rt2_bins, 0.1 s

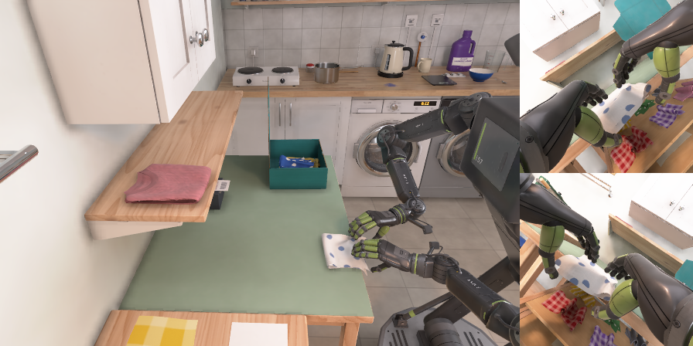R 389 -50 828, 67 29 -69, 62 29 73, 73, tips 15 3 124, 21 91 125, 4 91 125, -13 91 122, -27 92 108. L 395 32 825, 65 -29 -70, -64 29 -71, 76, tips 15 -2 124, 21 -93 126, 4 -92 126, -13 -93 122, -28 -94 108. Base. Camera 667 852 1625, 6 -86 -51, -100 -5 -3

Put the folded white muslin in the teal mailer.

0 128 128 127 128 128 128 56 128 128 128 128 128 128 128 128 128 128 128 128 128 128 128 129 128 127 128 127 128 21 128 128 128 128 128 128 128 128 128 128 128 128 128 128 128 128 128 128
